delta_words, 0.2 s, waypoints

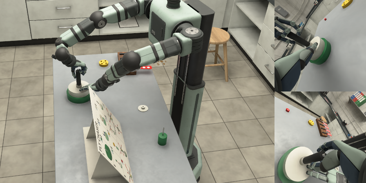R -274 1144 1609, 1 100 0, 71 -1 70, 36, tips 13 15 105, 20 64 105, 5 64 105, -8 34 55. L -184 1243 1543, -5 100 2, 81 5 -58, 25, tips 47 -87 62, 23 -120 81, 4 -129 86, -15 -122 82. Base. Camera 1292, 2 61 79, 100 -4 0

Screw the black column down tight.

R left 1 tipaway 0 close 5t500504500i500497500m500496500r500500500 L right 4 down 8 near 3 tipnear 1 tipright 2 close 15t500500500i500500500m500516515r500501500 B500500500
